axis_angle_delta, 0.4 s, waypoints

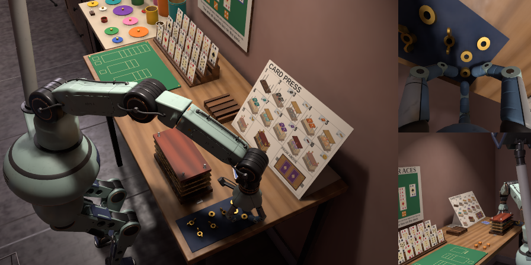R 388 -543 16, 0 1 -100, 100 0 0, 28, tips 0 -22 133, 19 11 133, -19 11 133. Base. Camera -50 -1092 1079, 32 63 -71, 89 -45 0

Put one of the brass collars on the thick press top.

position: 0.0 0.0 -1.1; rotation: -0.63 -0.77 0.01 0.1; gripper: 2.7; thumb: 0.0 0.0 0.0; index: 0.0 -0.1 0.0; middle: 0.0 0.0 0.0
base: 0.0 0.0 0.0
